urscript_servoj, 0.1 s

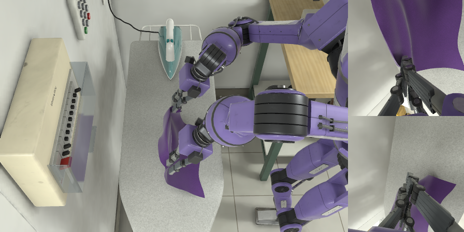R joints 57 48 -31 122 -137 103 149, 564 -131 1047, 47 0 -88, -88 0 -47, 0. L joints 138 46 -140 120 -129 39 32, 578 98 1025, 54 1 -84, -84 1 -54, 0. Torso joints 508. Camera 568 683 2072, 0 -59 -81, -100 1 -1
servoj([0.9965, 0.8355, -0.5427, 2.1283, -2.3853, 1.7945, 2.6013]) # right
rq_move(255) # right
servoj([2.4002, 0.8075, -2.4438, 2.0991, -2.2556, 0.6839, 0.5517]) # left
rq_move(255) # left
set_torso([0.508])

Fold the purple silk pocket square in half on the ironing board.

servoj([1.1198, 0.8307, -0.5191, 2.0279, -2.2992, 1.8363, 2.5623]) # right
servoj([2.4436, 0.8700, -2.3878, 1.9675, -1.8251, 0.6315, 0.0937]) # left
set_torso([0.507])
